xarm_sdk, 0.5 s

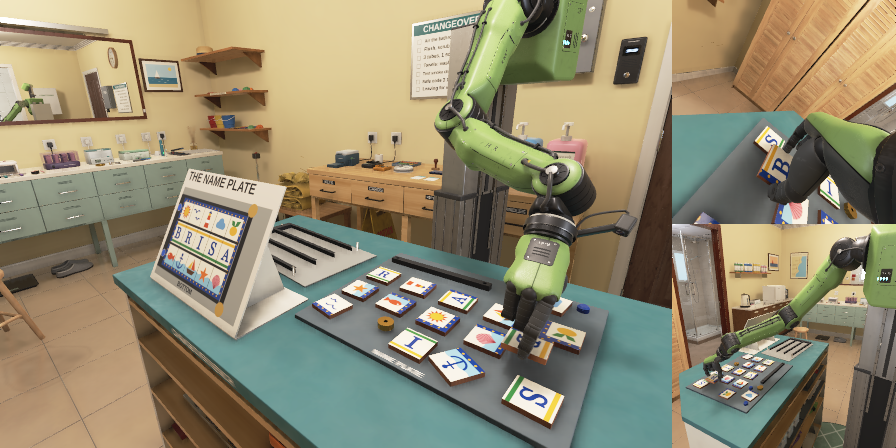R 425 -596 57, -3 -10 -99, 31 -95 9, 33, tips 15 14 124, 14 79 125, 6 44 64, -10 42 57. Base. Camera 625 -1031 367, -80 51 -32, 55 84 -3
arm.set_servo_cartesian([424.8, -596.1, 57.2, 175.1, 3.5, 18.0])
arm.set_gripper_position(293)
arm.move_thumb(14.8, 13.7, 124.2)
arm.move_index(14.4, 79.1, 124.9)
arm.move_middle(6.3, 44.5, 63.8)
arm.move_ring(-9.8, 42.2, 56.6)
base.move(0.0, 0.0, 0.0)

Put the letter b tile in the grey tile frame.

arm.set_servo_cartesian([327.9, -705.3, 85.8, 165.5, 16.2, 38.0])
arm.set_gripper_position(157)
arm.move_thumb(16.1, 22.7, 123.6)
arm.move_index(15.3, 70.1, 124.0)
arm.move_middle(6.3, 44.7, 63.6)
arm.move_ring(-9.8, 42.4, 56.4)
